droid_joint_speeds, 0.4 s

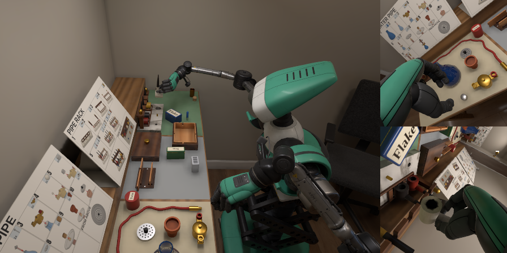R joints 114 85 -93 75 -25 59 24, 627 -475 184, 95 10 -31, -14 98 -11, 2, tips 16 35 124, 16 61 125, 7 45 63, -10 43 56, -22 42 51. L joints 110 101 -46 128 102 -95 30, 373 360 262, 0 0 -100, -100 -1 0, 31, tips 15 -24 124, 23 -70 125, 6 -70 125, -10 -41 66, -21 -39 59. Torso joints 132. Base. Camera 533 805 867, -6 -80 -59, -100 4 5

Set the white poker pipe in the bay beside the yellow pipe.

[-0.36, -0.16, -0.07, -0.22, 0.47, -0.15, -0.34, 1.00, 0.000, 0.000, 0.000, 0.000, 0.000, 0.000, 0.000, 0.000, 0.000, 0.000, 0.000, 0.000, 0.000, 0.000, 0.000, 0.00, 0.00, 0.00, 0.00, 0.00, 0.00, 0.00, 0.68, 0.000, 0.000, 0.000, 0.000, 0.000, 0.000, 0.000, 0.000, 0.000, 0.000, 0.000, 0.000, 0.000, 0.000, 0.000, 0.000, 0.000, 0.000, 0.000]
